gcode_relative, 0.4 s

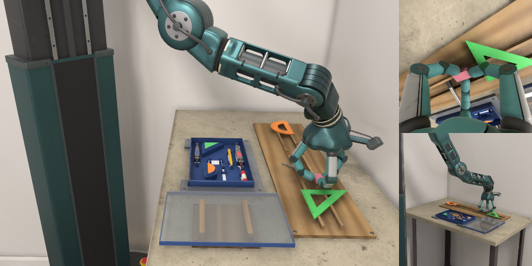R 484 245 12, 0 0 -100, -32 -95 0, 20, tips 0 -21 136, 14 8 134, -16 9 137. Base. Camera 722 -433 427, -60 69 -41, 75 66 2

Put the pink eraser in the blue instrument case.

G91 G1 X0.0 Y-0.1 Z15.8 A0.0 B0.0 C0.0 S5.1
M100 (thumb) 0.0 1.2 -0.1
M100 (index) 1.3 0.5 1.0
M100 (middle) 0.5 -1.3 0.6
